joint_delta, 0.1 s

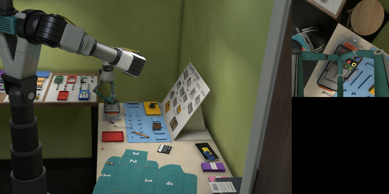R joints 60 29 -78 82 -116 83 -79, 521 -68 829, 1 0 -100, 65 -76 1, 0, tips 0 -6 168, 5 3 169, -5 3 169. Torso joints 460. Base. Camera -912 -1261 1677, 77 50 -39, 56 -82 4

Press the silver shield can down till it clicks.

R492495496485495488493500t500503498i495498497m505498497 B500500500
